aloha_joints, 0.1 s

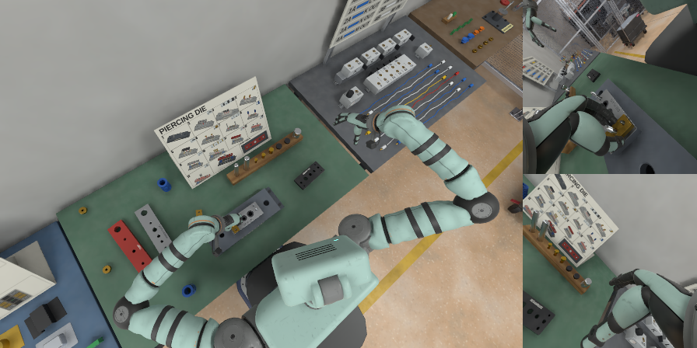R joints 65 144 -44 118 146 -64 23, 376 -440 1123, 0 0 -100, 100 0 0, 81, tips 13 -10 103, 20 89 104, 5 90 105. L joints 74 57 -54 127 113 -75 12, 377 47 911, -3 1 -100, 2 100 1, 19, tips 13 -24 104, 20 -55 105, 5 -55 105. Torso joints 176. Base. Camera 241 112 1844, 24 -28 -93, -61 -79 8
[1.295, 1.000, -0.940, 2.216, 1.973, -1.305, 0.208, 0.23, 0.013, -0.024, 0.104, 0.020, -0.055, 0.105, 0.005, -0.055, 0.105, 1.139, 2.505, -0.773, 2.054, 2.548, -1.123, 0.405, 1.00, 0.013, -0.010, 0.103, 0.020, 0.089, 0.104, 0.005, 0.090, 0.105, 0.176, 0.000, 0.000, 0.000]

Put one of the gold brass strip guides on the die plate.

[1.286, 0.997, -0.944, 2.214, 1.962, -1.302, 0.204, 0.05, 0.015, -0.040, 0.099, 0.018, -0.045, 0.102, 0.005, -0.048, 0.102, 1.138, 2.504, -0.772, 2.054, 2.547, -1.123, 0.405, 1.00, 0.013, -0.010, 0.103, 0.020, 0.089, 0.104, 0.005, 0.090, 0.105, 0.176, 0.000, 0.000, 0.000]
